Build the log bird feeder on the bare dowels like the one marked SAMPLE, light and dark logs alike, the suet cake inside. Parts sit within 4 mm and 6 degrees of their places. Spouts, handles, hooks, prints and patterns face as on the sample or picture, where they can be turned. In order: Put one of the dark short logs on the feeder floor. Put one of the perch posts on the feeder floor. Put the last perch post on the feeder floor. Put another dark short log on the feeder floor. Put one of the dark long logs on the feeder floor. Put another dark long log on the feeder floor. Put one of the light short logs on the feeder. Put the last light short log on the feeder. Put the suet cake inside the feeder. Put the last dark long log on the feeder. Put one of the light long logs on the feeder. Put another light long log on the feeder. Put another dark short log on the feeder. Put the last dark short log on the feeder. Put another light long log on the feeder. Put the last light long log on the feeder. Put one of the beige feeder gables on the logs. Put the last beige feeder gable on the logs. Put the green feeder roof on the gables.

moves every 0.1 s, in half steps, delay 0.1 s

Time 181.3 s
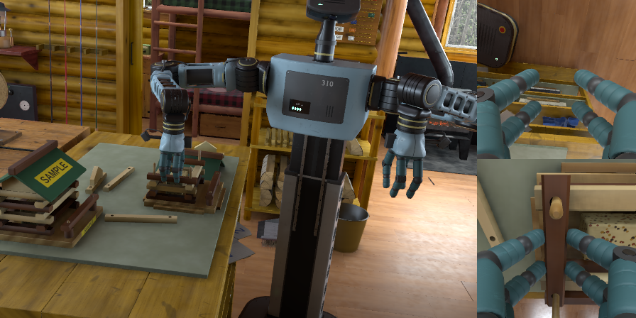C520 R461632571500600499507501600018t518482630i519517630m481516629r481482630e444574646 L597599499500600500502500400032t519524631i519476631m481476631r481524631e656563546

R500468503t500497500i500503500m500503500r500497500
R492438509500494500500
R484414518500486500500t500497500i500503500m500504500r500497500
R471412531500472500500t500497501i500504501m500504501
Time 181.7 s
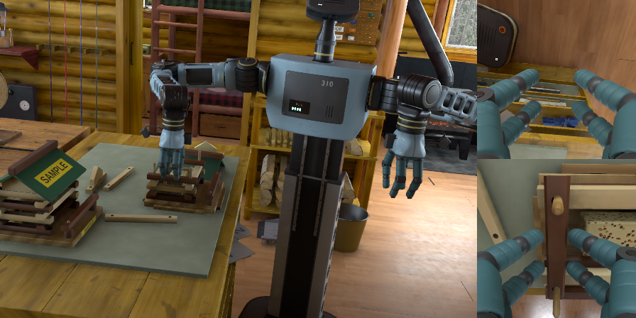C520 R460626571500600499505501600024t518480630i519519630m481519629r481479630e443572647 L597599499500600500502500400032t519524631i519476631m481476631r481524631e656563546

R459426541502462499500t500497501i500504501m500504501r500498500
R450450549502454499500r500498501
R445468550500450500500i500502501m500502501
R445482553500450500500m500502501
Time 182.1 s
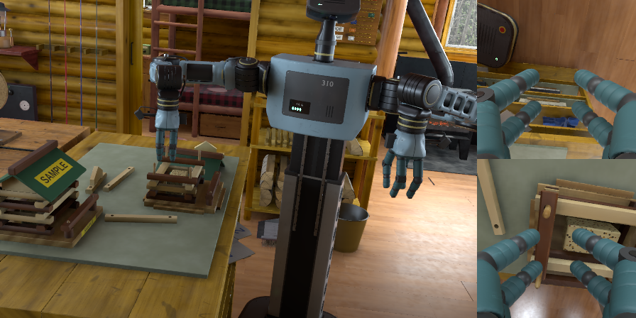C520 R454615577501600499485501599030t518477631i519523630m481523630r481476631e444569654 L597599499500600500502500400032t519524631i519476631m481476631r481524631e656563546

R445492553501450502500t500499500
R445498553501450502500
R445504553501448502500
R444510554500448500500
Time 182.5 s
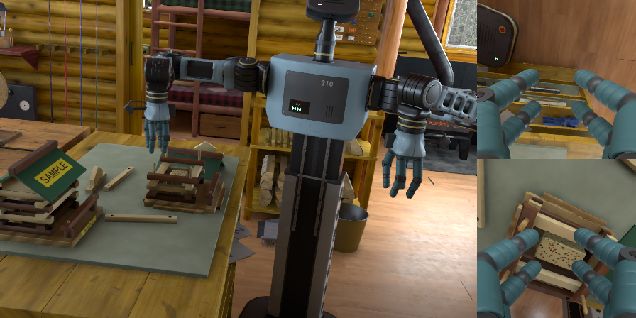C520 R445614585501600499459501591032t518476631i519524631m481524631r481476631e445567663 L597599499500600500502500400032t519524631i519476631m481476631r481524631e656563546

R444516554500448500500
R444520554500450500500
R445522553501450502500
R445526553501450502500
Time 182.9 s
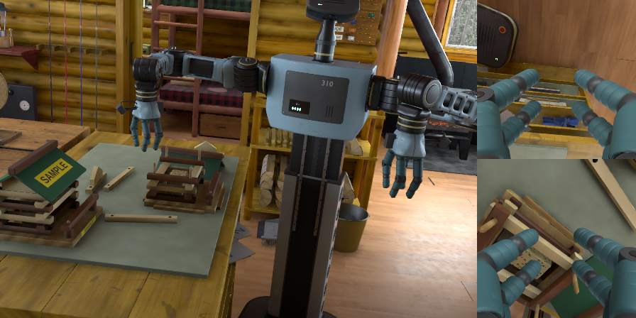C520 R436617593501600500436501576032t518476631i519524631m481524631r481476631e447565670 L597599499500600500502500400032t519524631i519476631m481476631r481524631e656563546

R445530553500448503500
R445536553498448501500
R445540553498448501500
R444548554500450500500
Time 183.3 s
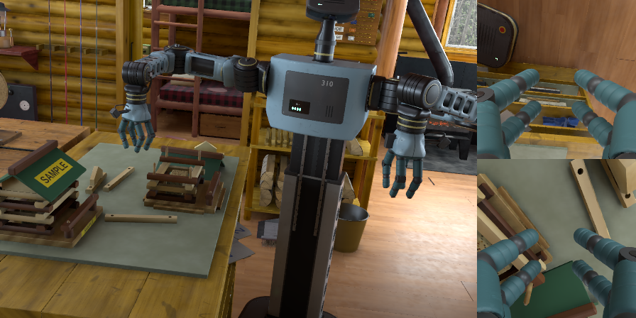C520 R427622601501600500417501556032t518476631i519524631m481524631r481476631e450563675 L597599499500600500502500400032t519524631i519476631m481476631r481524631e656563546

R445554553501450502500e508502519
R448568550501452502500
R454578545500456503500
R467574535498468501500
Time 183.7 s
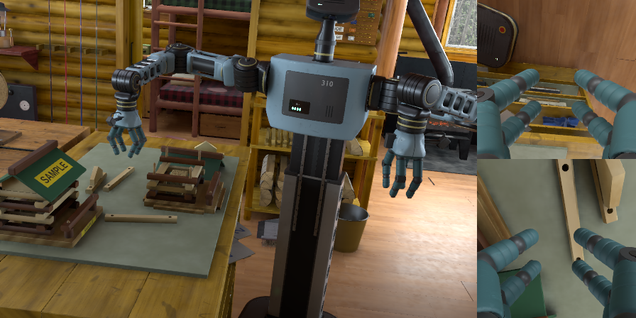C520 R418633610501600500404501529032t518476631i519524631m481524631r481476631e451563677 L597599499500600500502500400032t519524631i519476631m481476631r481524631e656563546

R481560524498480501500
R492538512
hold
R501506502
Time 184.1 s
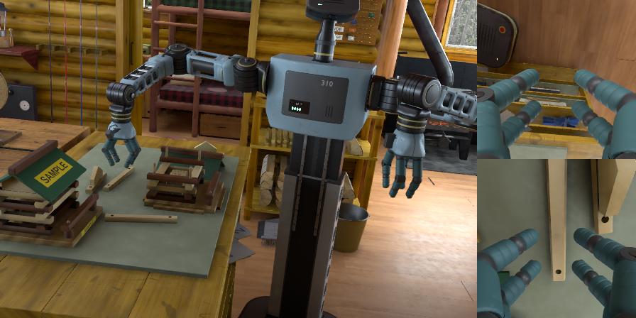C520 R415641613501600500402501521032t518476631i519524631m481524631r481476631e451564677 L597599499500600500502500400032t519524631i519476631m481476631r481524631e656563546

hold
hold
R503510500501500502500
R503524500
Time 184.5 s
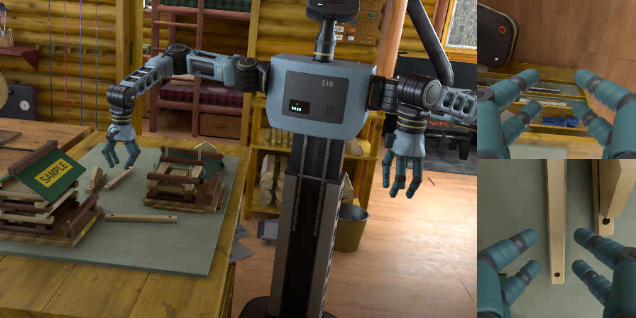C520 R415641613500600500402500520032t518476631i519524631m481524631r481476631e450564677 L597599499500600500502500400032t519524631i519476631m481476631r481524631e656563546

R503544500
R503554500
R504550502
R504538502
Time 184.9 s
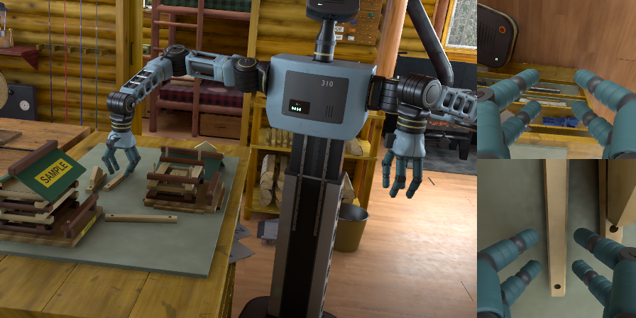C520 R415649612500600500402500520032t518476631i519524631m481524631r481476631e449565675 L597599499500600500502500400032t519524631i519476631m481476631r481524631e656563546

R503524503
hold
hold
hold
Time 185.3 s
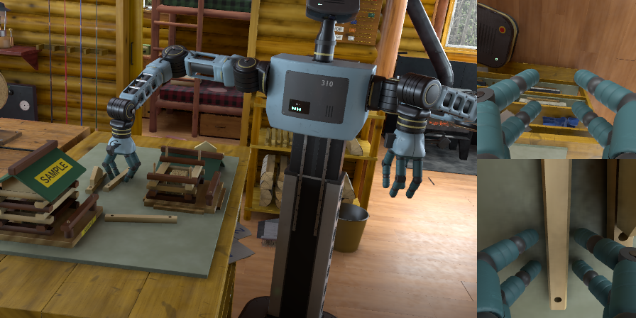C520 R415651612500600500402500520033t518476631i519524631m481524631r481476631e449565674 L597599499500600500502500400032t519524631i519476631m481476631r481524631e656563546

hold
hold
R501502502t500511500i500489500m500489500r500511500
Rt500503499i500494498m500494498r500506498
R501504502t500509497i500484495m500485495r500517495
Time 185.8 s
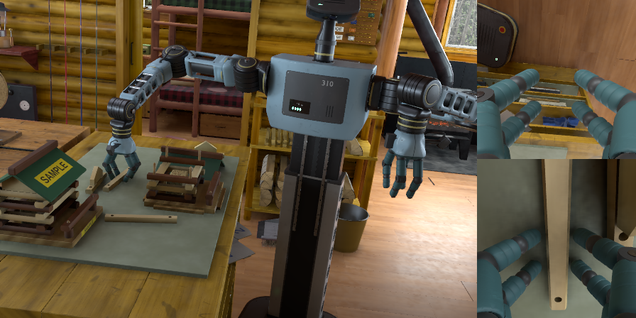C520 R415651612500600500402500521021t518481630i519518630m481518630r481480631e449565674 L597599499500600500502500400032t519524631i519476631m481476631r481524631e656563546

Rt500514494i500477490m500477490r500526489
Rt500516495i500477491m500478491r500525490
R501500502t500514495i500479491
R500490503
R501478502
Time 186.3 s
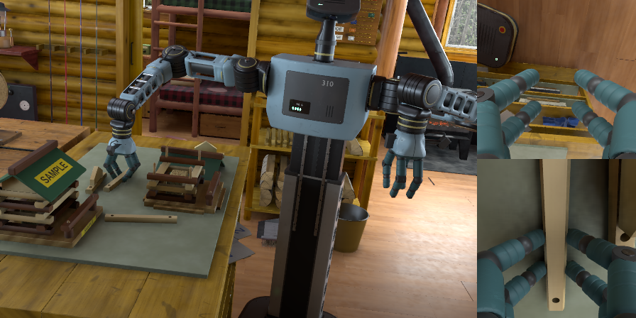C520 R415651612500600500402500521016t518483630i519516630m481515630r481483630e449565674 L597599499500600500502500400032t519524631i519476631m481476631r481524631e656563546

R503450500
R512422498
R531398493500498500500
R551384487
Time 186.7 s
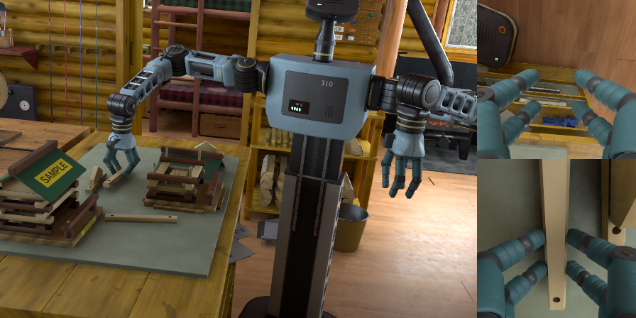C520 R416644612500600500402500520016t518483630i519516630m481515630r481483630e450563677 L597599499500600500502500400032t519524631i519476631m481476631r481524631e656563546

R573384479500496500500e513492525
R586390473500496500500e510498518
R601402469502494499500
R610412467502494499500
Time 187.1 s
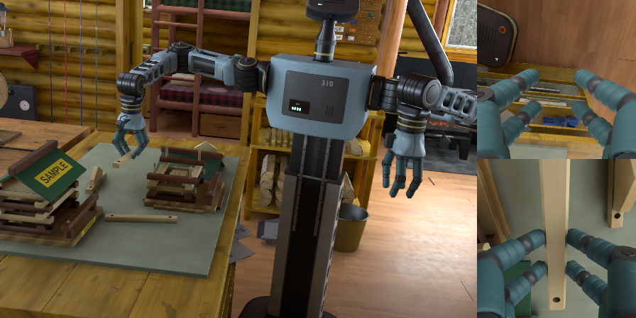C520 R426626608499600500402499519016t518483630i519516630m481515630r481483630e452562680 L597599499500600500502500400032t519524631i519476631m481476631r481524631e656563546

R617422463502492499500
R624430462
R629440461500492500500
R633450461499492498500
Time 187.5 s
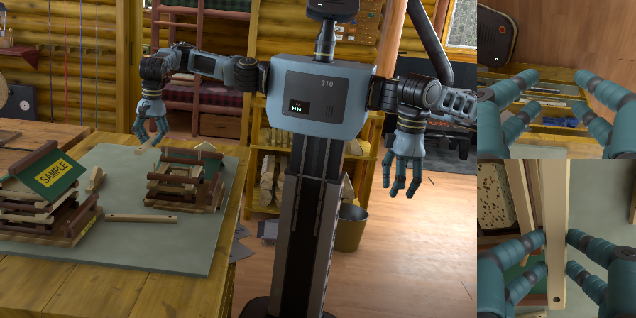C520 R444614602499600500401499515016t518483630i519516630m481515630r481483630e451562678 L597599499500600500502500400032t519524631i519476631m481476631r481524631e656563546

R635464459500492497500m500478490r500522490
R635480459500492497500
R624504462
R607526469500494497500
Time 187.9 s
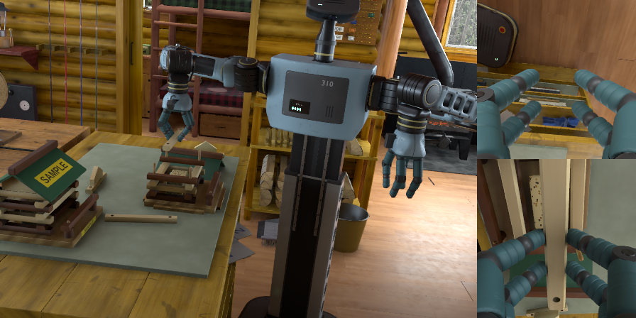C520 R465609595499600500401499511016t518483630i519515630m481515630r481483630e447565667 L597599499500600500502500400032t519524631i519476631m481476631r481524631e656563546

R574540480
R544544490
R522532498
hold
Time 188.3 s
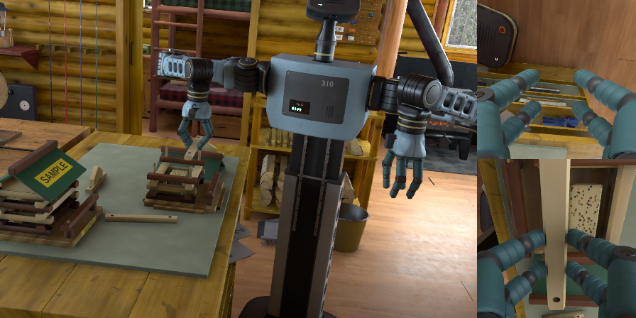C520 R476615592500600501400500509016t518483630i519515630m481515630r481483630e445568661 L597599499500600500502500400032t519524631i519476631m481476631r481524631e656563546

hold
hold
hold
hold
R500504503
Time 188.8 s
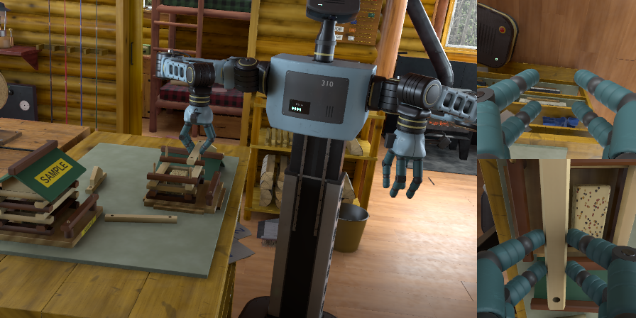C520 R477616592501600501400500509016t518483630i519515630m481515630r481483630e445568661 L597599499500600500502500400032t519524631i519476631m481476631r481524631e656563546

R500508503498500501500
R498512504
R499514506
R501514504500498500500
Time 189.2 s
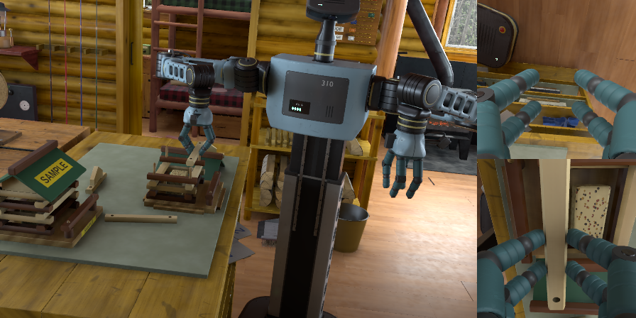C520 R476618592500600500400500509016t518483630i519515630m481515630r481483630e445568662 L597599499500600500502500400032t519524631i519476631m481476631r481524631e656563546

R501514504
R501514502
R501514502
R501512502
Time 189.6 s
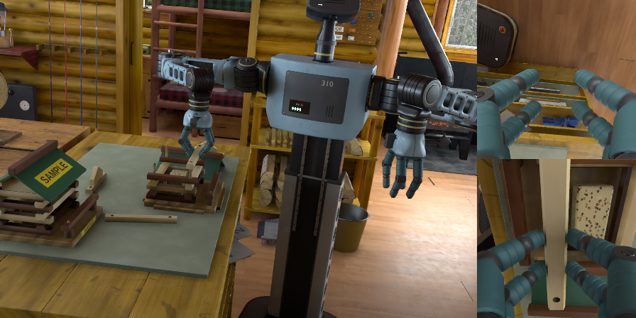C520 R476620592500600500400500508016t518483630i519515630m481515630r481483630e445568662 L597599499500600500502500400032t519524631i519476631m481476631r481524631e656563546

hold
hold
hold
hold
R501510502
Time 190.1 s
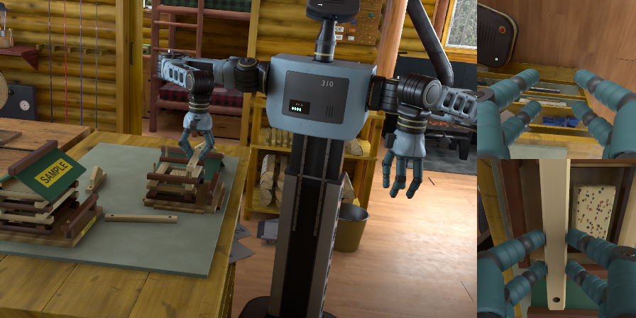C520 R476621592500600500400500508016t518483630i519515630m481515630r481483630e445568662 L597599499500600500502500400032t519524631i519476631m481476631r481524631e656563546

R501520502
R501532502
R501536502
R501532502
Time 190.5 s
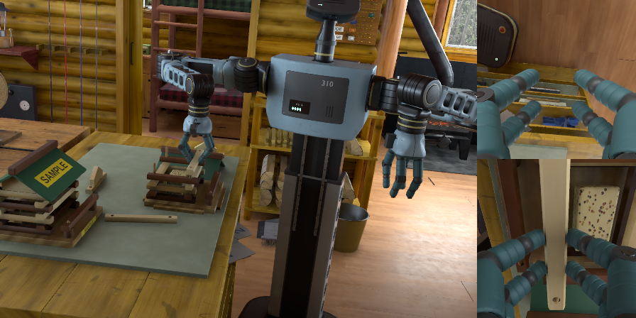C520 R476625592500600500400500508016t518483630i519516630m481515630r481483630e445569662 L597599499500600500502500400032t519524631i519476631m481476631r481524631e656563546

R501524502
R501514502
hold
hold
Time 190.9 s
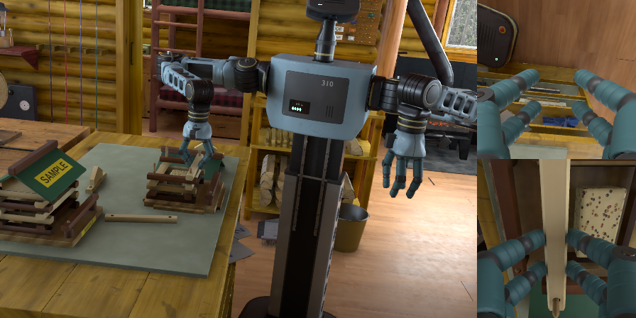C520 R476628592500600500400500508016t518483630i519516630m481515630r481483630e445569662 L597599499500600500502500400032t519524631i519476631m481476631r481524631e656563546

hold
R500502503t500510497i500484494m500483493r500517494
R501498502t500503499i500494498m500494498r500506498
R501486502t500499500i500501500m500501500r500499500
R500472500500502500500t500497500i500503500m500503500r500497500
R492456491500510500500t500496500i500504500m500504500r500496500
R482446478500520500500t500497500i500505500m500505500r500496500
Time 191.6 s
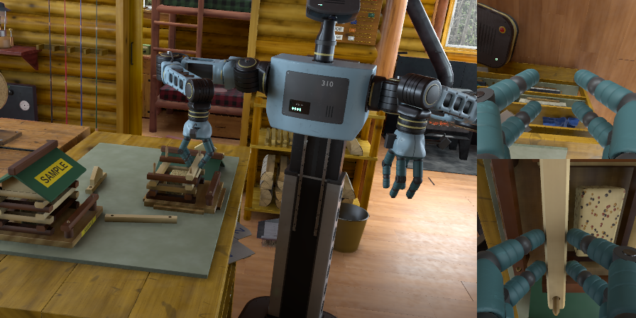C520 R476625592500600500400500509022t518480630i519518630m481518630r481480631e445569662 L597599499500600500502500400032t519524631i519476631m481476631r481524631e656563546

R471450462500532500500t500497500i500505500m500505500r500496500
R462458451500542500500t500498501i500504501m500504501
R457468442498548501500t500498501e492506449
R455476439498550501500t500498501m500502501e494504448
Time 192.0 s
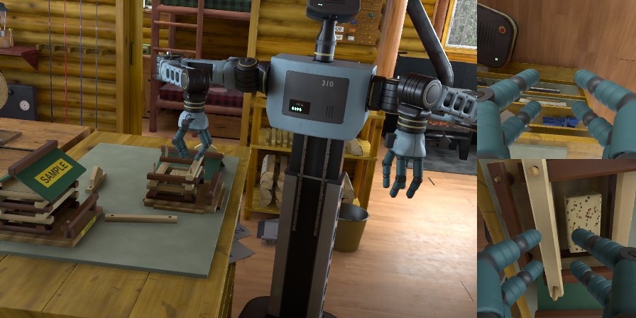C520 R471618586500600500403500525029t518477630i519523631m481523631r481477631e444570656 L597599499500600500502500400032t519524631i519476631m481476631r481524631e656563546

R455480439500550503500r500499500
R453484440500550503500
R453490440498550501500
R453494440498550501500
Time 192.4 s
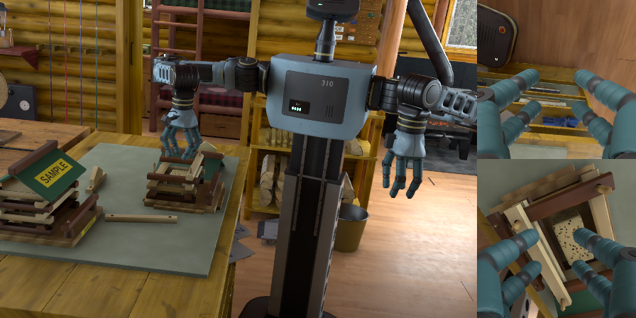C520 R463615575500600501415500553032t518476631i519524631m481524631r481476631e443570648 L597599499500600500502500400032t519524631i519476631m481476631r481524631e656563546

R455498439498550501500
R455500439498550501500
R455504439498550501500
R455508439498550501500
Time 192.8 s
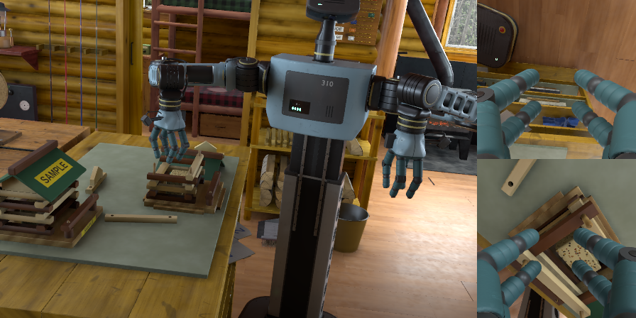C520 R456615565500600501433500574032t518476631i519524631m481524631r481476631e444572640 L597599499500600500502500400032t519524631i519476631m481476631r481524631e656563546

R455514439498550501500
R455518439498550501500
R455526439498550501500
R453536440498550501500
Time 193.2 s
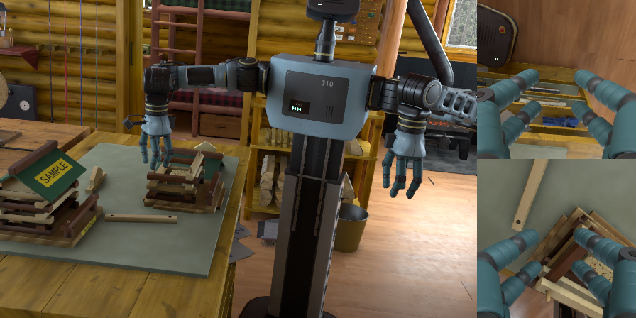C520 R448618555501600501455500590032t518476631i519524631m481524631r481476631e445574631 L597599499500600500502500400032t519524631i519476631m481476631r481524631e656563546

R453552440500550503500
R455568442500550503500
R461588449500544503500
R470602460497534503500
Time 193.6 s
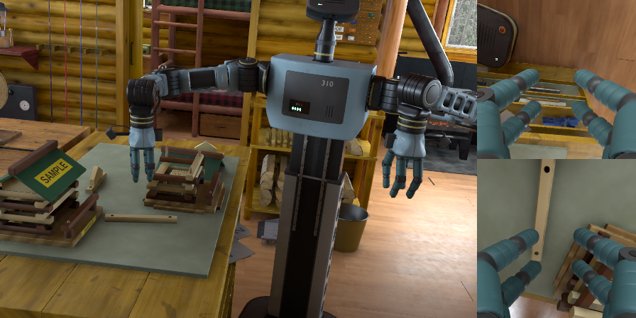C520 R442626546501600501478499598032t518476631i519524631m481524631r481476631e449577621 L597599499500600500502500400032t519524631i519476631m481476631r481524631e656563546

R481594477497522503500
R491574489
R497546497
hold
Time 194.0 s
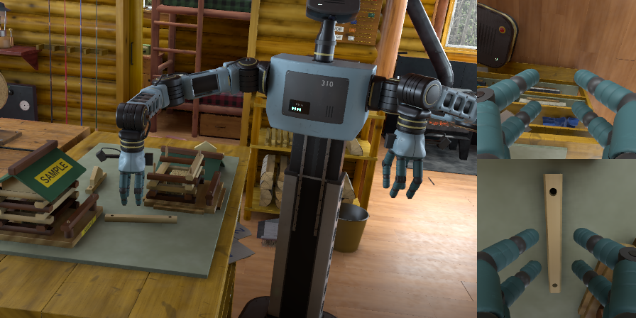C520 R438639542500600501490499600032t518476631i519524631m481524631r481476631e451581618 L597599499500600500502500400032t519524631i519476631m481476631r481524631e656563546

R501508502
hold
hold
hold
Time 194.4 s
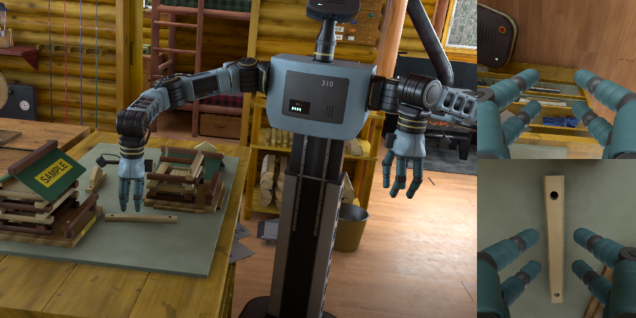C520 R438641542500600500490500600032t518476631i519524631m481524631r481476631e451582618 L597599499500600500502500400032t519524631i519476631m481476631r481524631e656563546

R501510502
R501524502500498500500
R501540502
R503552500
R501548502
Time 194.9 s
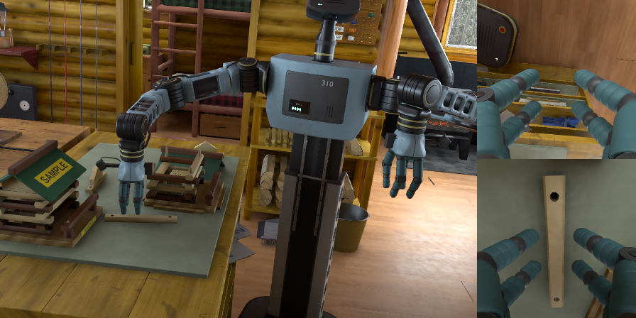C520 R438645542500600500490500599032t518476631i519524631m481524631r481476631e452583617 L597599499500600500502500400032t519524631i519476631m481476631r481524631e656563546

R501538502
hold
R501510502
hold
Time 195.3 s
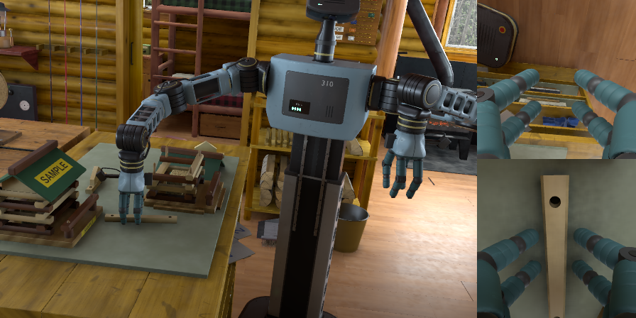C520 R438651542500600500489500599032t518476631i519524631m481524631r481476631e453585616 L597599499500600500502500400032t519524631i519476631m481476631r481524631e656563546

hold
hold
R501502502t500511500i500489500m500489500r500511500
Rt500506499i500491498m500491498r500508499
Rt500512496i500482493m500480493r500517494
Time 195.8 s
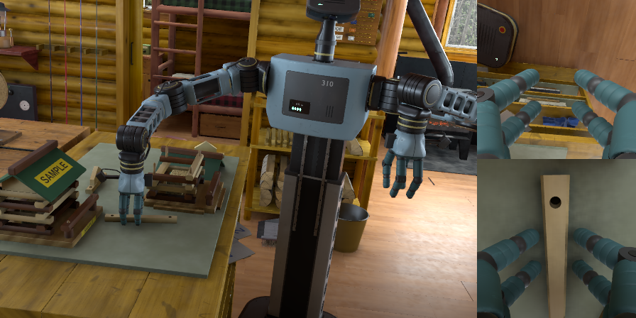C520 R438651542500600501489499599020t518482631i519518631m481521632r481482631e453585616 L597599500500600500502500400032t519524631i519476631m481476631r481524631e656563546

Rt500515494i500476489m500473489r500523490
Rt500515494m500479491
Rm500480492
R501490502
R500478503r500520491
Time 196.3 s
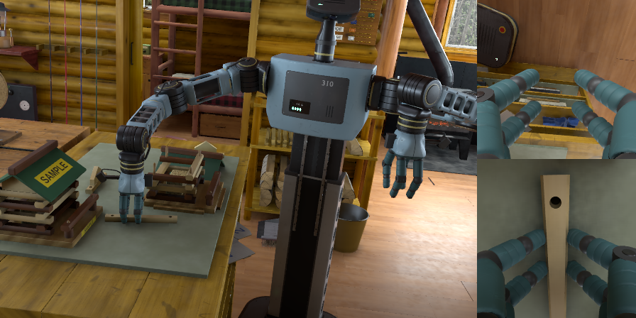C520 R439651542500600500489500599016t518484630i519516630m481516630r481484630e453585616 L597599499500600500502500400032t519524631i519476631m481476631r481524631e656563546

R500448503
R501418507500496500500
R504390517500488500500
R507372528500478500500
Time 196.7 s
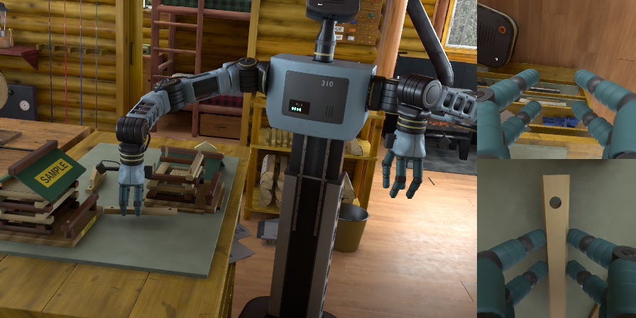C520 R439639543500600500486500599016t518484630i519516630m481516630r481484630e451581618 L597599499500600500502500400032t519524631i519476631m481476631r481524631e656563546

R512374540500466500500
R514386548500458500500
R513404554502452499500
R514422555502448499500
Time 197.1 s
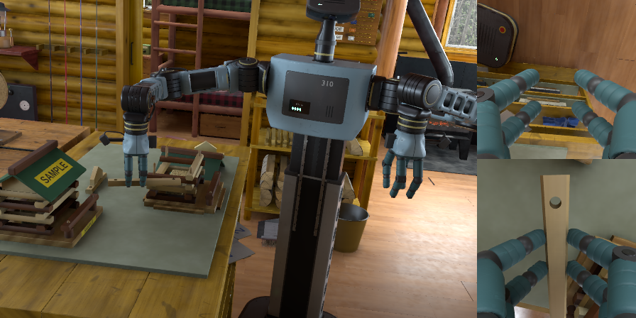C520 R440623548499600499468500595016t518484630i519516630m481516630r481484630e447575625 L597599499500600500502500400032t519524631i519476631m481476631r481524631e656563546

R514438558502448499500
R516450557502448499500
R514460558502448499500
R514468558502446499500
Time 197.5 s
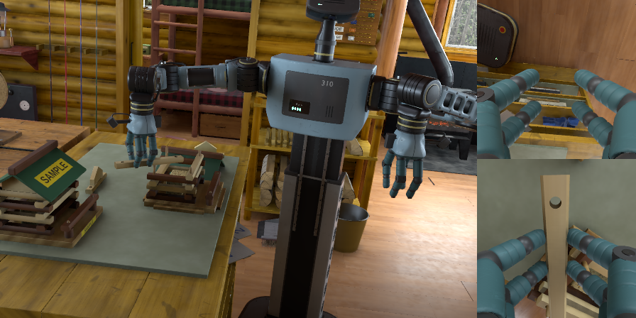C520 R442614557500600499443500582016t518484630i519516630m481516630r481484630e445572633 L597599499500600500502500400032t519524631i519476631m481476631r481524631e656563546

R514474558502446499500
R514480558502448499500
R516484557500448500500
R516488557500448500500
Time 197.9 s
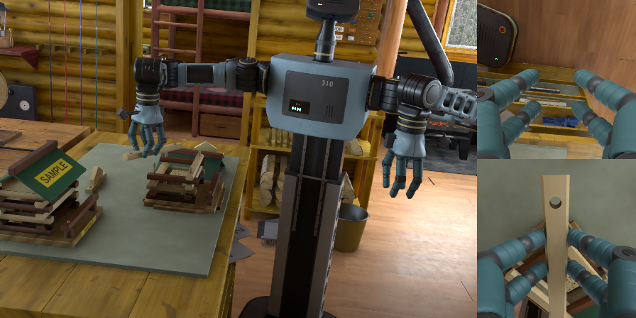C520 R444611566500600499422500563016t518484630i519516630m481516630r481484630e444571641 L597599499500600500502500400032t519524631i519476631m481476631r481524631e656563546

R516492557500448500500
R516496557502448499500
R516500557502448499500
R516506557502450499500
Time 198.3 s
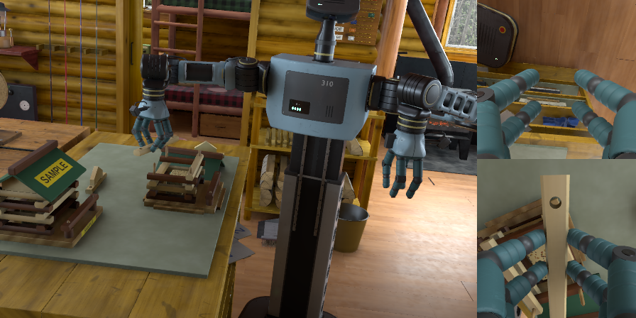C520 R447610575500600499406500535016t518484630i519516630m481516630r481484630e443569650 L597599499500600500502500400032t519524631i519476631m481476631r481524631e656563546

R514514555502450499500
R513520551502454499500
R510528541500464500500
R507532528500476500500
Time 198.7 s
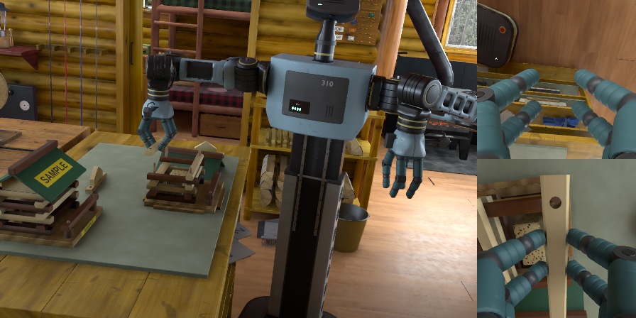C520 R449613582500600500401500514016t518484630i519516630m481516630r481484630e444568658 L597599499500600500502500400032t519524631i519476631m481476631r481524631e656563546

R506526516
R504514507
hold
hold
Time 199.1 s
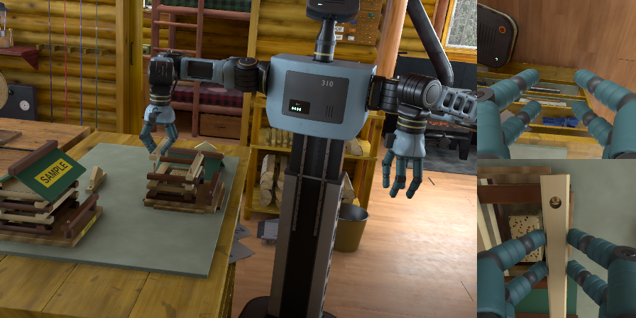C520 R449616584500600499400500509016t518484630i519516630m481516630r481484630e445568660 L597599499500600500502500400032t519524631i519476631m481476631r481524631e656563546

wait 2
R501504502502500499500
R503508503
R503512503
R501514504
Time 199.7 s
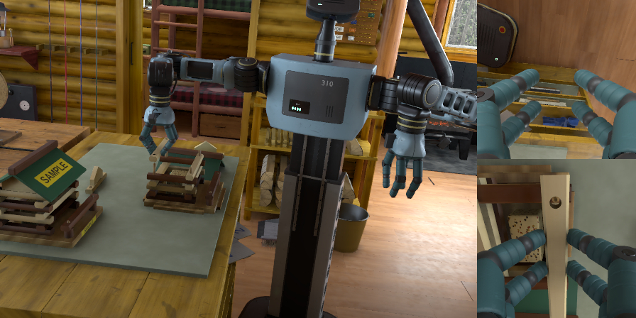C520 R449617584501600500400501508016t518484630i519516630m481516630r481484630e445568660 L597599499500600500502500400032t519524631i519476631m481476631r481524631e656563546

R501514504
R503514503
R503514503
R503514503
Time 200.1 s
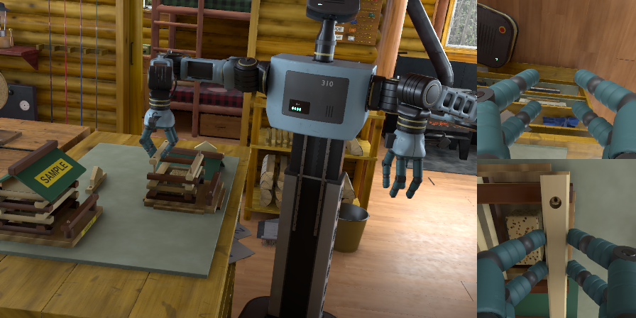C520 R449620584501600500400501508016t518484630i519516630m481516630r481484630e445568661 L597599499500600500502500400032t519524631i519476631m481476631r481524631e656563546

R501510502
hold
hold
hold
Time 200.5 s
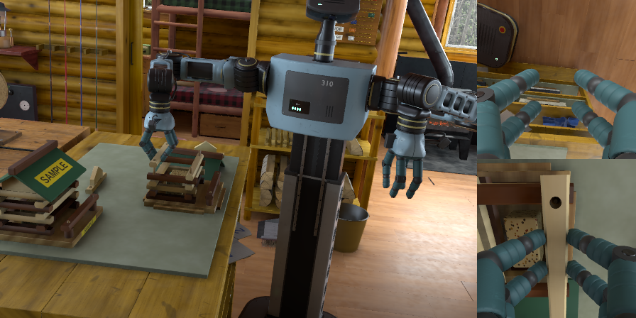C520 R449621584501600500400501509016t518484630i519516630m481516630r481484630e445568661 L597599499500600500502500400032t519524631i519476631m481476631r481524631e656563546

R501508502
R501520502
R501532502
R503536503
R503532503
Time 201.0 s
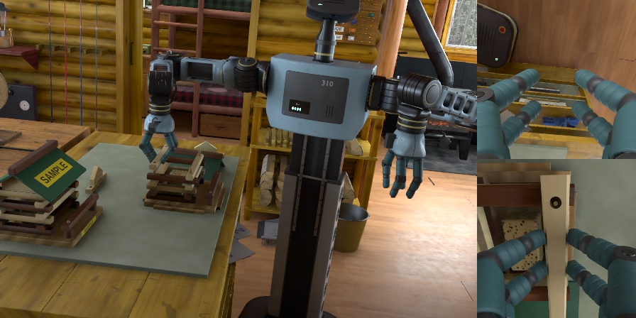C520 R449624584501600500400501509016t518484630i519516630m481516630r481484630e445569661 L597599499500600500502500400032t519524631i519476631m481476631r481524631e656563546

R503524503
R501514502
hold
Rt500513495r500521490
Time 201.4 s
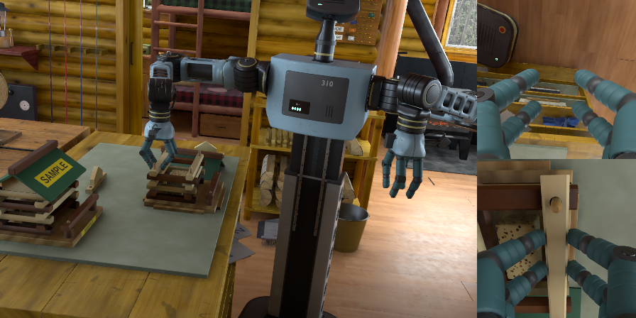C520 R449628584501600500400501509016t518484630i519516630m481516630r481484630e445569661 L597599499500600500502500400032t519524631i519476631m481476631r481524631e656563546

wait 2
R501500502t500507498i500489496m500490497r500511496
R501496502t500501500i500501500m500501500r500500501
R500484503t500498500i500502500m500502500r500498500
R497468503t500496500i500504500m500504500r500496500
